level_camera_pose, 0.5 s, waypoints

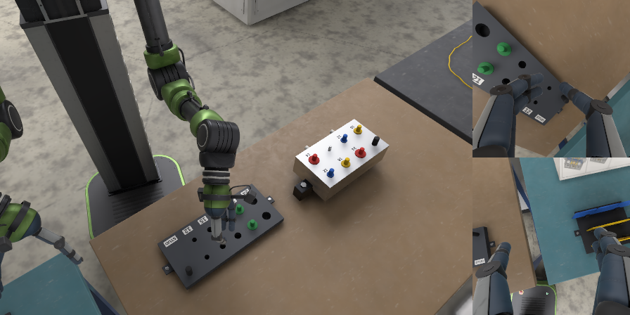R -398 692 254, 19 85 -50, -89 -6 -46, 126, tips 0 -75 146, 12 74 147, -12 74 147. L -30 770 382, 12 95 -27, -21 -24 -95, 24, tips 0 21 145, 12 -20 146, -12 -20 146. Base. Camera 896, 0 79 62, 100 0 0
R401673314519585450411494454126t500500500i500500500m500500500 L492693345512595473479476405024t500500500i500500500m500500500 B500500500

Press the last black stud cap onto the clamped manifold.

R401673313 L469704330500600500470500405024t500499499
